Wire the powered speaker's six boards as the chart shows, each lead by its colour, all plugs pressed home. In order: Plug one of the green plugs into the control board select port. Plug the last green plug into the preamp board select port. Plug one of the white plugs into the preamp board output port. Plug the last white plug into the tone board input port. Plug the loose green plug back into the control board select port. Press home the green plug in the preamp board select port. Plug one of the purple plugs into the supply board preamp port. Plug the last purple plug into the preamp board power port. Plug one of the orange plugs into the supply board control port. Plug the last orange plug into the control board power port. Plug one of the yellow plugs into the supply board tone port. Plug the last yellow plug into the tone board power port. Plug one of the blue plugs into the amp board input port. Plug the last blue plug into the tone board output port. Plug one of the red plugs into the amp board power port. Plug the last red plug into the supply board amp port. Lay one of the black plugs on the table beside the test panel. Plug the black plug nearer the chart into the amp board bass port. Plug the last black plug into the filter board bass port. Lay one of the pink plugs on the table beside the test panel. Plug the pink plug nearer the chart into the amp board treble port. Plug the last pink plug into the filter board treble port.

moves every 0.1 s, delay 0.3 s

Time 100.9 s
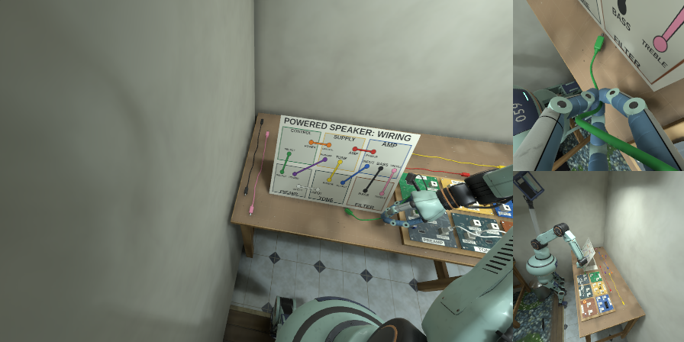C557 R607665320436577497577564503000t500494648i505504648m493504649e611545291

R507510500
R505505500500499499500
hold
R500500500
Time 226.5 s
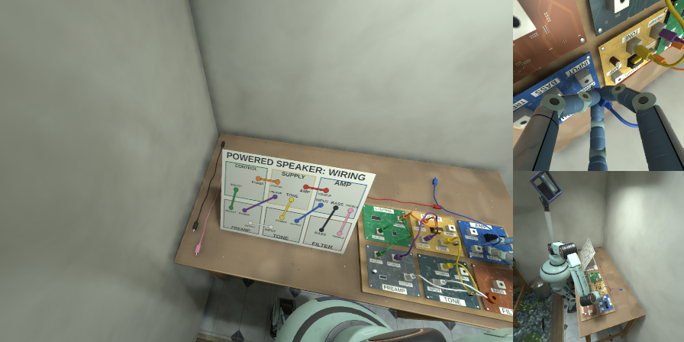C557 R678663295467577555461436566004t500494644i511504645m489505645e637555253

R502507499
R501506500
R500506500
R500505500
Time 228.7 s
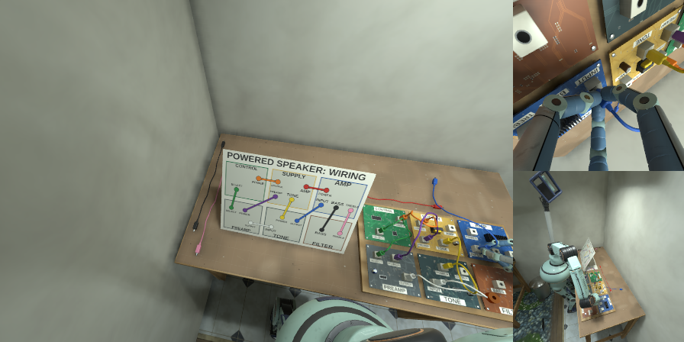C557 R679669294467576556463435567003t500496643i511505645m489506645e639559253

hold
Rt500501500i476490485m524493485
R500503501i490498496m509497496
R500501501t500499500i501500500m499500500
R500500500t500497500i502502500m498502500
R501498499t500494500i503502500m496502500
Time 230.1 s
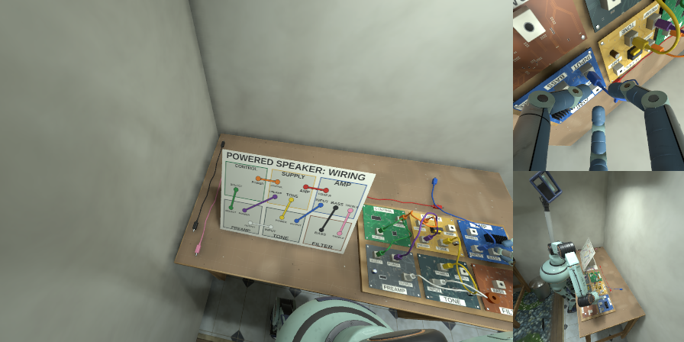C557 R681655292470577556475437574026t500479646i519511647m481511646e635549250

R497456518491531515500
R497458520491532516500
R497466520492532517500
R496476519494532517500
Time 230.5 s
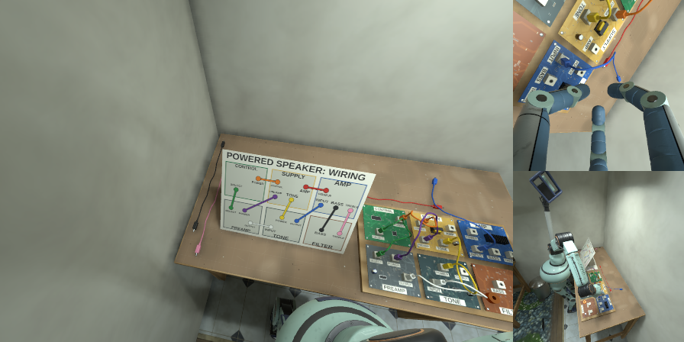C557 R681635298477579557521447582026t500479646i519511647m482511646e625535252

R496485519495532516500
R496490521495533516500
R496495521495533516500
R496499521496533517500
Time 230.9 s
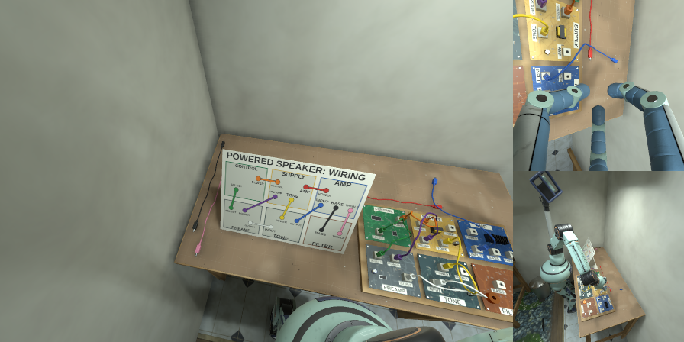C557 R679624306485581557569467564026t500479646i519511647m482511646e616527255

R496500521498533517500
R495501521498533516500
R495500520499533516500
R495500520500533516500
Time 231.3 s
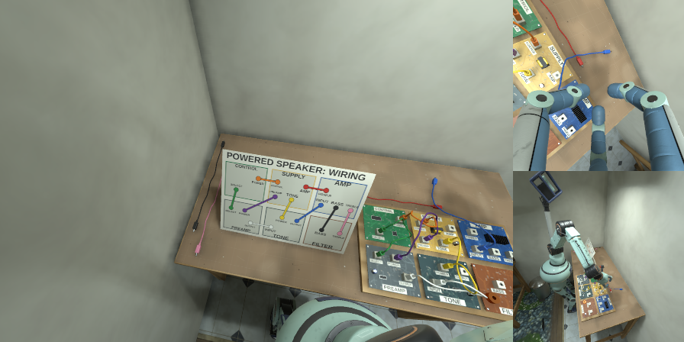C557 R678622315494581558597491523026t500479646i519511647m482511646e612524259

R495500521501533517500
R496500521502533516500
R496499521502533516500
R495500520503533516500
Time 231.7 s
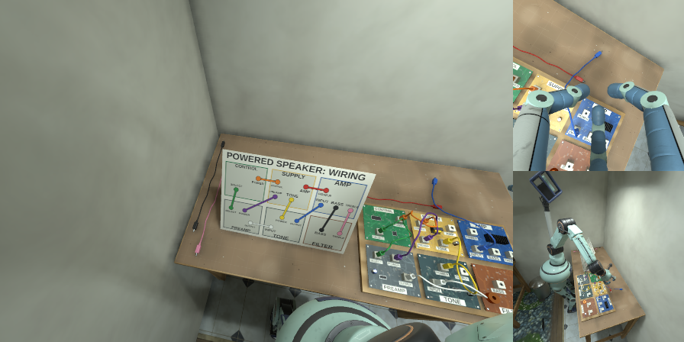C557 R676623325502581558595516474026t500479646i519511647m482511646e608522263

R495504520504532516500
R495510520505531516500
R495519520506531516500
R496528519506530515500
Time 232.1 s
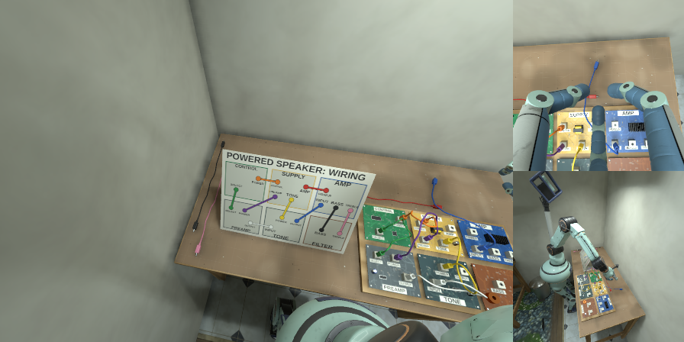C557 R674623334511581558564538434026t500479646i519511647m482511646e604521267

R497539518506529514500
R497548517507528514500
R497553517508527514500
R499552516507524512500
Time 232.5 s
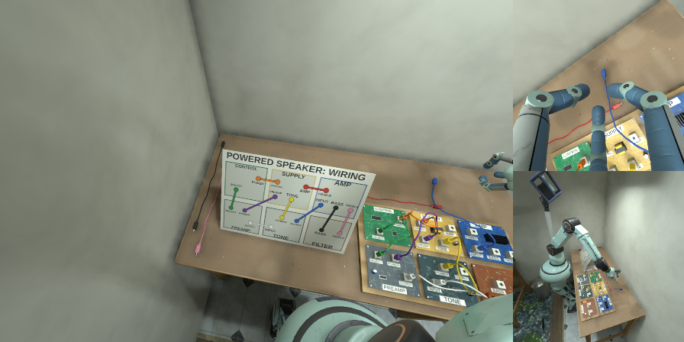C557 R673635342519579558518555419026t500479646i519511647m482511646e606526274

R500550515506520510500
R501546515505516507500
R502537512504510504500
R502529510502505502500
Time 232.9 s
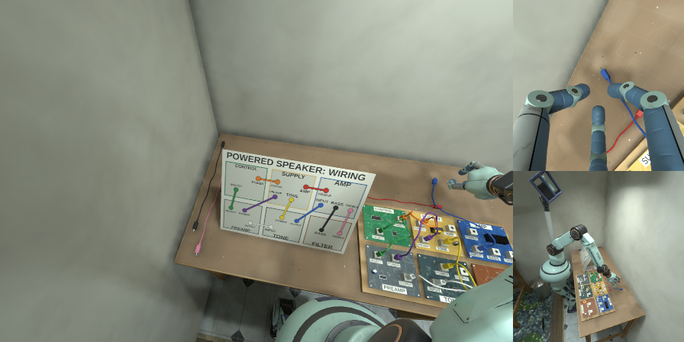C557 R672658349525578558478563425026t500479646i519511647m482511646e613540284

R502519506
R502511504
R501505502
hold
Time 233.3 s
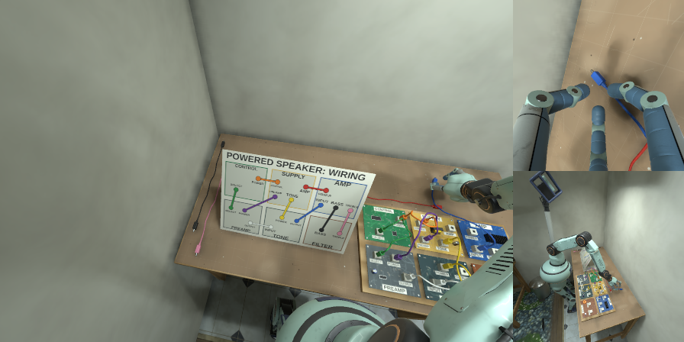C557 R672671354528577557467564430026t500479646i519511647m482511646e616550289

hold
R504504510501498500500
R509509519501495500500
R509512517500496500500
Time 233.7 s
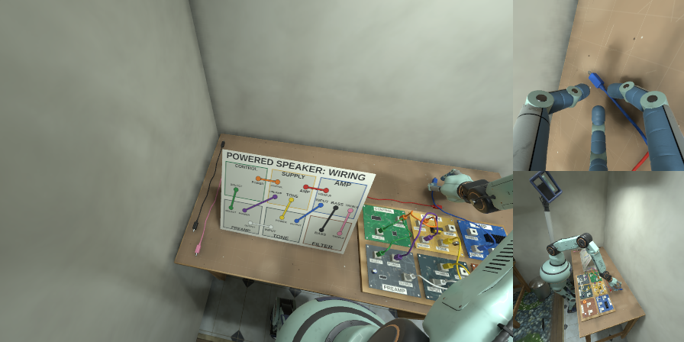C557 R673672354528577558468564430026t500479646i519511647m482511646e616552290

R506512511500498500500
R503511506
R502508504
R501504502
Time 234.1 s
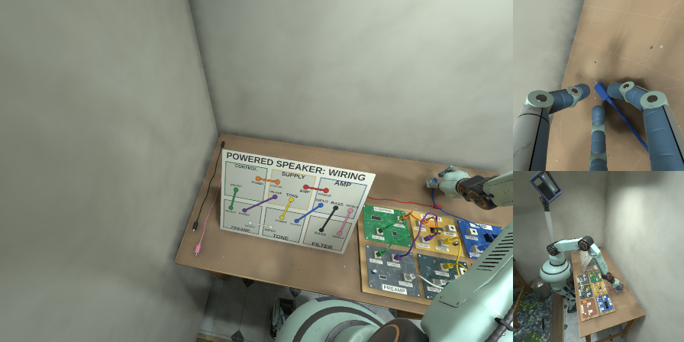C557 R676677361525577559471564429026t500479646i519511647m482511646e619559292

hold
hold
R500502500t500504500i496499500m503499500
hold
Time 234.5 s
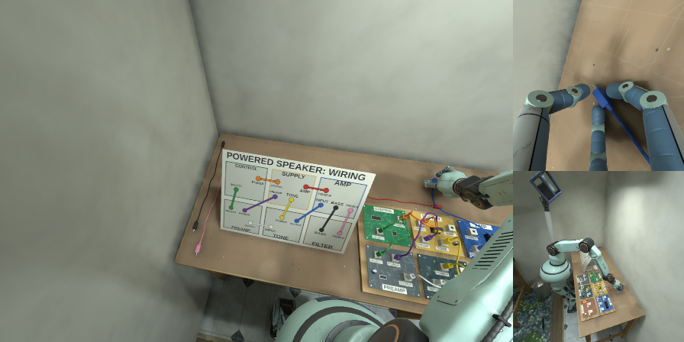C557 R677679362525576560471564429025t500479646i518510646m482510646e619562293

Rt500504501i496499501m503499501
R500502500t500504501i496499501m503499501
Rt500504500i496499500m503499500
Rt500506500i495498500m504499501
R501501500t500506500i499501500m500502500
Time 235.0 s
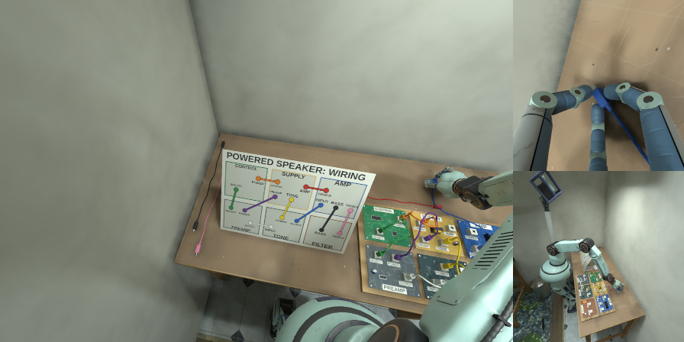C557 R676679362525576560471565429017t500483647i514507646m485508646e619562293

Rt500505500
Rt500501499i496500499m503500499
Rt500503497i492497496m508497497
Rt500506496i489495494m512495495
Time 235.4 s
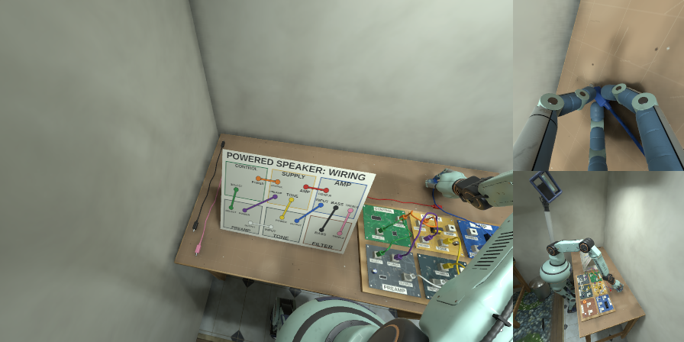C557 R677679362525576560471565429011t500489647i513506647m486506647e620562293

Ri490495495
hold
Rt500504498i490497495m510497496
Ri489497495
R500498500t500508496i484494491m515494492
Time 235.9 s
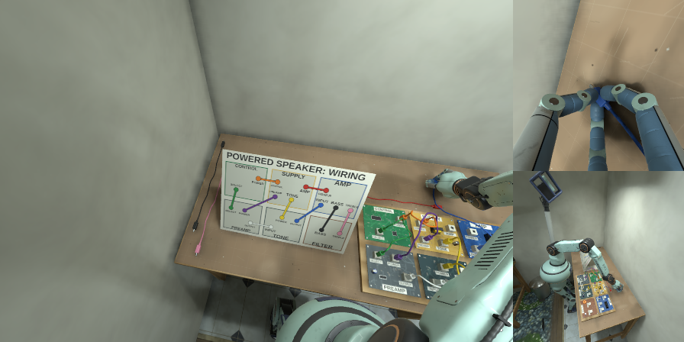C557 R677679362525576560471565429007t500491645i512504646m487505646e620562293

R499494499t500512494i479491487m520491488
R500486497498499501500t500510495m521491488
R501477493497500502500t500508496i478491486m521492487
R501467489495500503500t500507496
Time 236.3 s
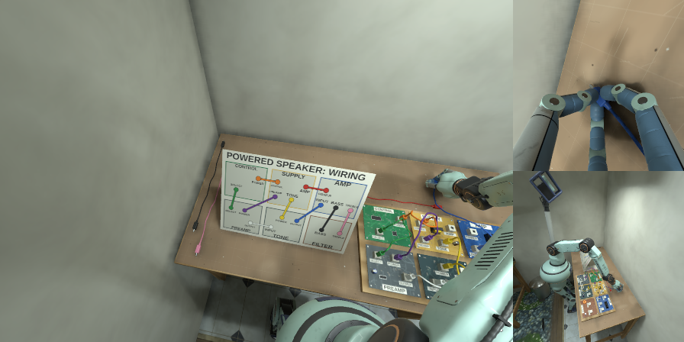C557 R677679362525576560471565429005t500494644i511504646m487505646e619561293

R501458486492500504500i478492486m521492487
R500452482490500505500
R499448478489501506500t500506497i477492486m522492487
R499448475487501507500
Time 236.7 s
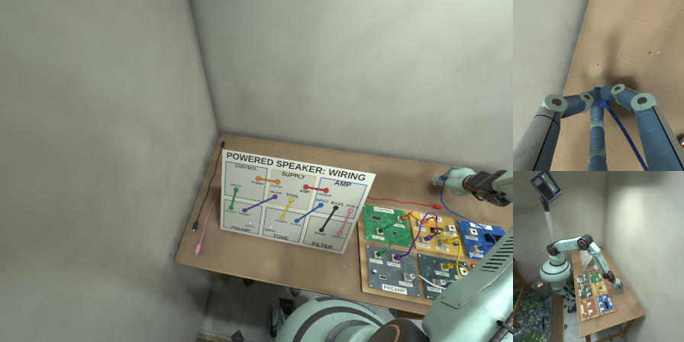C557 R677667358522580555469559426004t500495644i511504646m488505646e616549289

R499451474486501507500
R497457470484501508500i477493487m522494488
R494465464482501510500
R491472458479502511500
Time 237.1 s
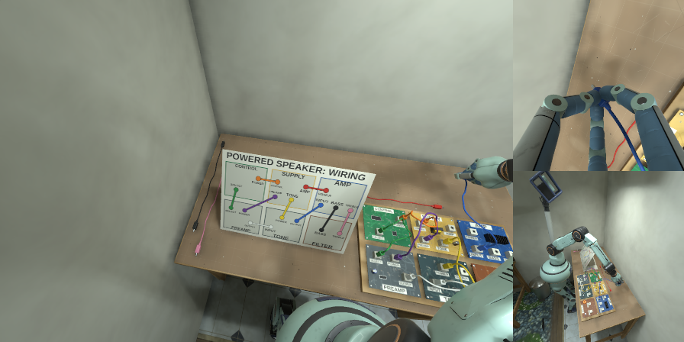C557 R676645348515590541464544417004t500495644i511504646m488505646e610535282

R489478454477502511500t500505497i477494486m523494487
R487482451475502512500
R484486449474502513500
R484487448474502512500
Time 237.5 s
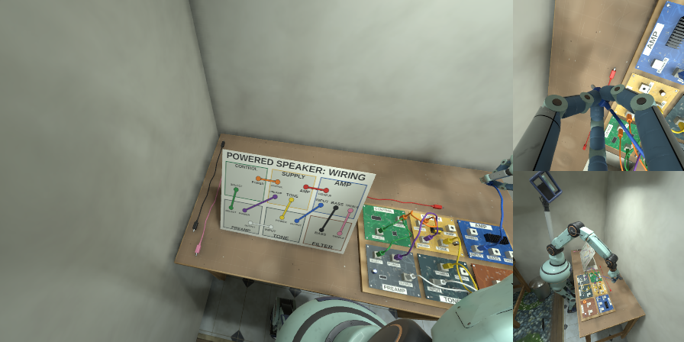C557 R673631331502599515458515410004t500495644i511504647m488505646e607529277

R485487448474501512500t500504498
R484489450475501512500i477495486
R484493451475502511500
R486502458479501509500i476495485m523495486
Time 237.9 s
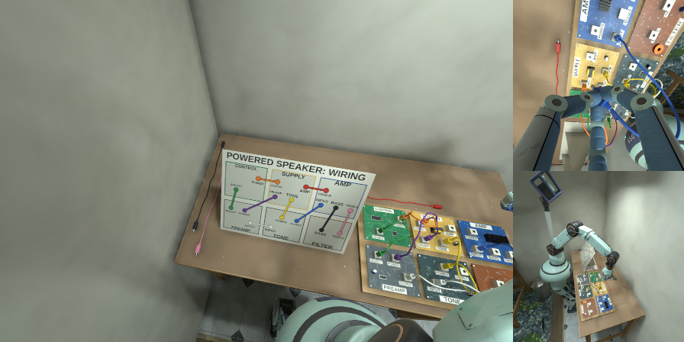C557 R666624308486597479456475414004t500495644i511504647m488505646e608530277

R490514467484501508500t500503498
R494527478489501505500
R498539487494500503500t500503499
R499547493t500502499
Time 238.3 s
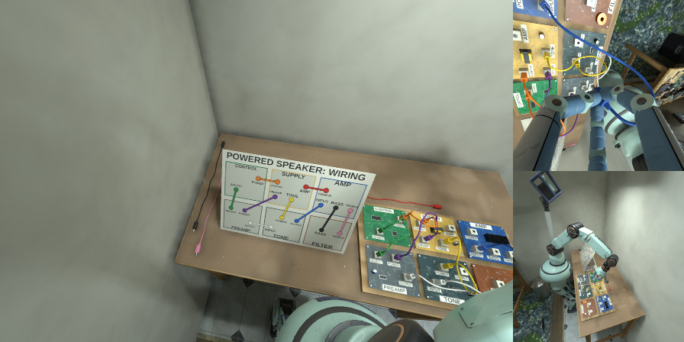C557 R659623287472582451460443428004t500495644i511504646m488505646e612533277

R500548497m524495486
R500546500t500502499
R500543502500500500500
R500537502
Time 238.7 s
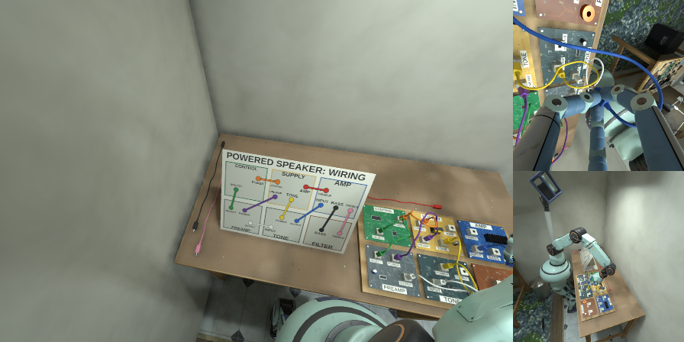C557 R658640282469577444462436433004t500495644i510504646m488505646e618543280

R500529501i475495485
R500521500t500501500
R500513500
R500507500
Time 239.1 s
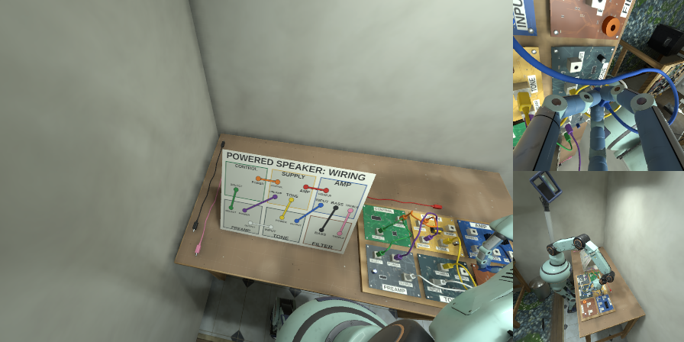C557 R658658282468576444463435433004t500495644i510504646m488505646e623554283

hold
Rm525496486
hold
hold
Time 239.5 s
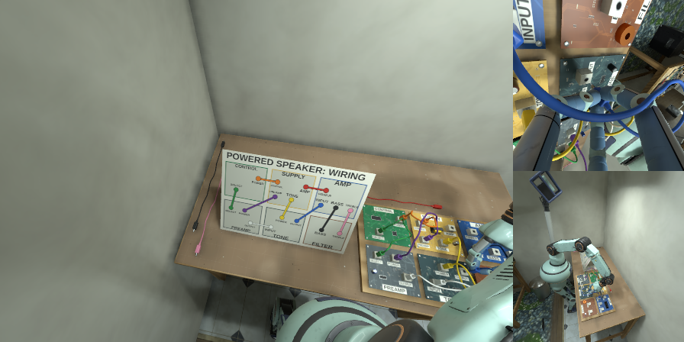C557 R658663282468577444463436433004t500495644i510504646m488505646e624556284

R500502500500499500500i475495484
R501505501500497502500
R501507501500497502500
R501507501t500510494i480490487m520490488
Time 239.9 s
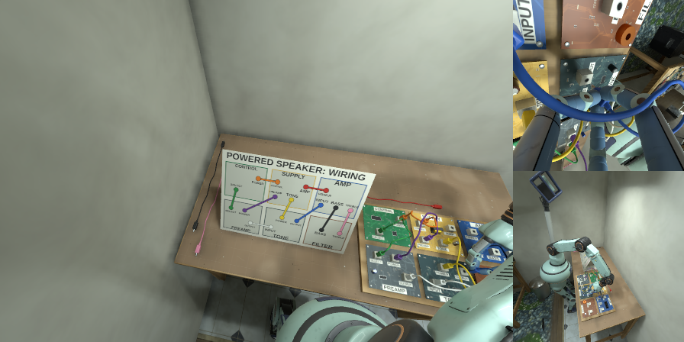C557 R658663282469577444463436433004t500495644i510504646m488505646e623556284

R501506501
R500505500m520491488
R500504500
R500504500
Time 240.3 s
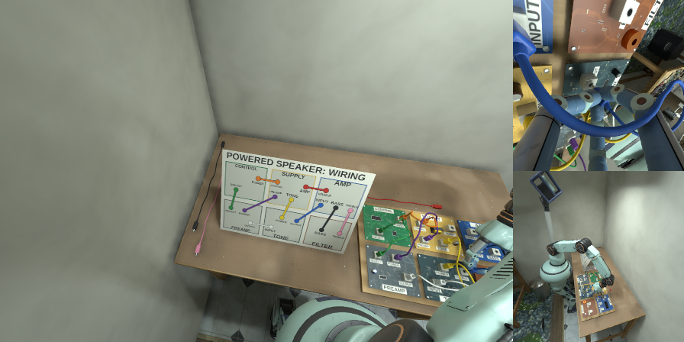C557 R659666283469576443466435432003t500496644i511504646m487504646e624559285

hold
R500502500
hold
hold
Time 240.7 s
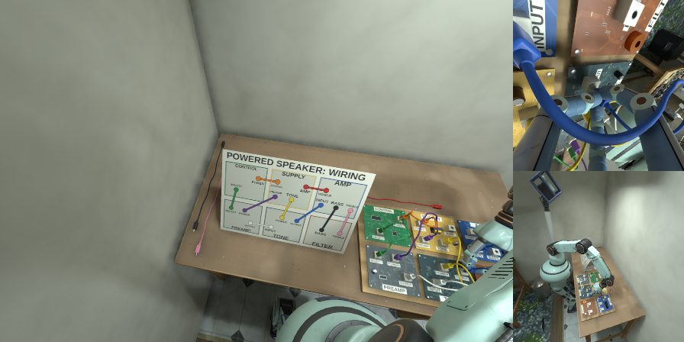C557 R659667283469576443466435432002t500497643i511503646m488505646e625560285

hold
R500503499t500513492i474488481m526488482
R500505499t500514491i472487480m527487481
R500507499i472487479
R499507499t500513491
R499507499
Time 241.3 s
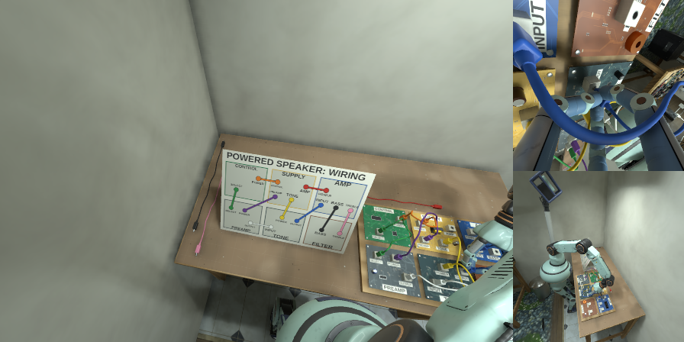C557 R659668283469576443466435432002t500497643i511504646m488505646e625560285

R499507499
R499507499
hold
R499505498501500501500
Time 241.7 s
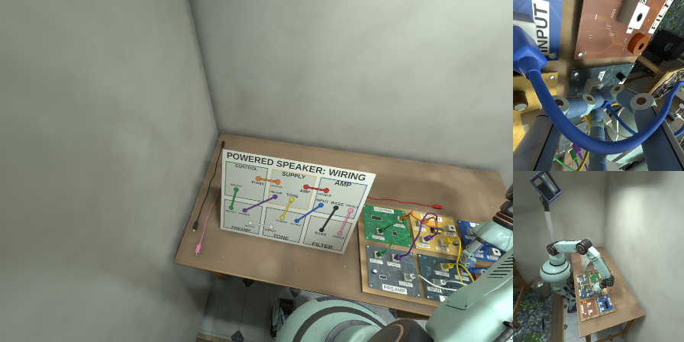C557 R659669283469576443466435432001t500499642i510504646m488505646e625561286

hold
R499505499500500500500
hold
hold
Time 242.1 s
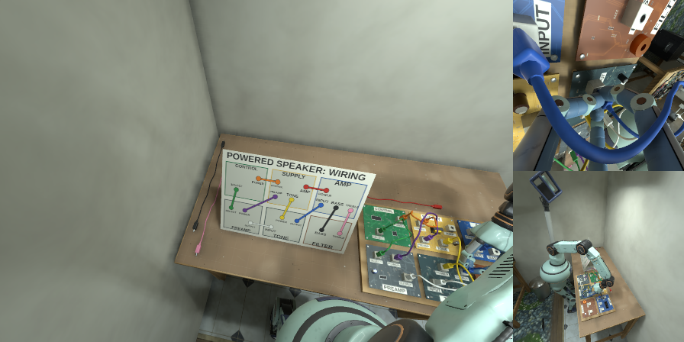C557 R659670283469576444466435431000t500500641i510504646m488505646e625561286

R499502498t500510493i473487480
R499500499t500503497i480491487m520491487
R500499500t500490502i495500496m506499496
R500497501t500481505i506507500m495506500
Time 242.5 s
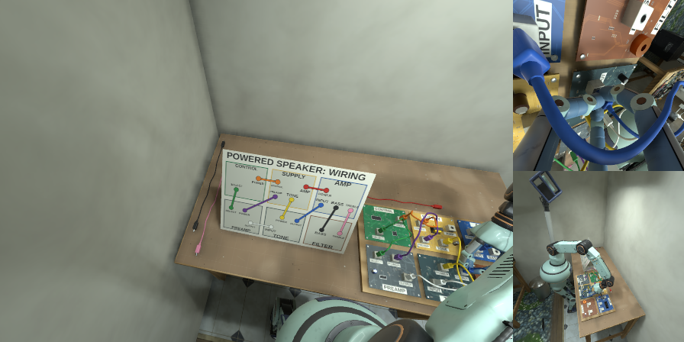C557 R659670283469576443466435432000t500500641i510504646m488505646e625561286

R503492505t500480506i508508501m494507501
R505485509t500487503i508509501m494508501
R507477513501500500500t500496501i505504501m496504501
R509469516502500499500i501501500m499501500
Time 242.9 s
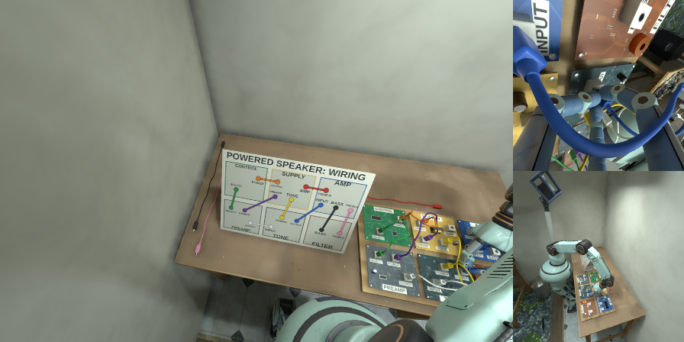C557 R659669283469576443466435432013t500486645i513506645m485507645e625561286

R509459516504500498500m500499500
R508451514505500497500
R507447511507498498500i500499500
R505448509509495499500
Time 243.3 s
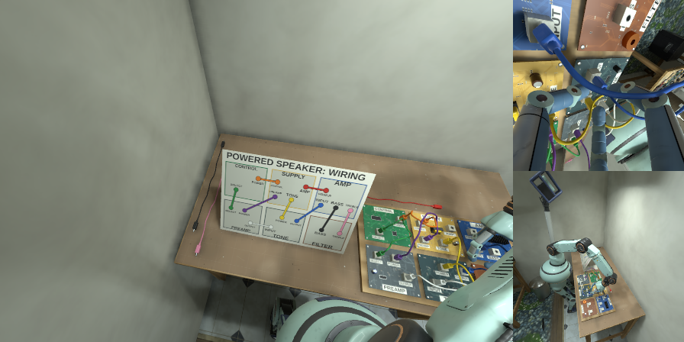C557 R662657289470578445465438430028t500479647i519512646m481512646e622555285

R503456509510489501500
R501467509510483504500
R499478510510476507500
R499486510510470510500
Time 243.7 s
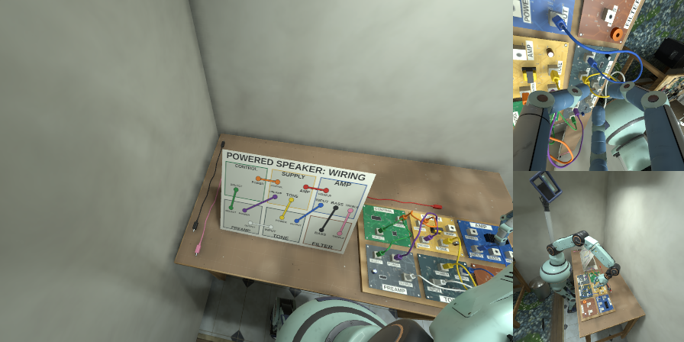C557 R665635295475585454468448421027t500479647i519511646m481511646e615540281

R498491510509466511500
R498493510509465510500
R498494510508464510500
R499494510508464510500
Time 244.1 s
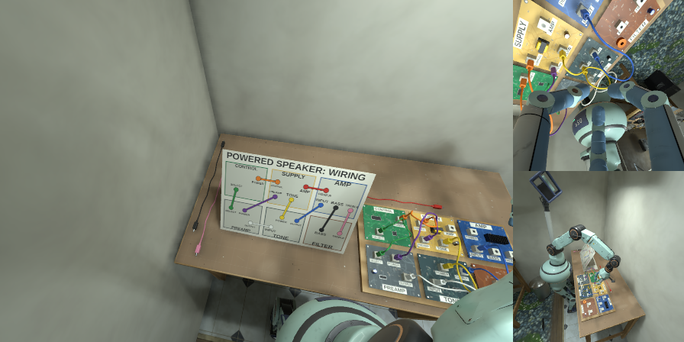C557 R665626299482589459508460409027t500479647i519511646m481511646e610534280

R499495511507464510500
R499496511506463510500
R498498511505463509500
R498499512505463509500
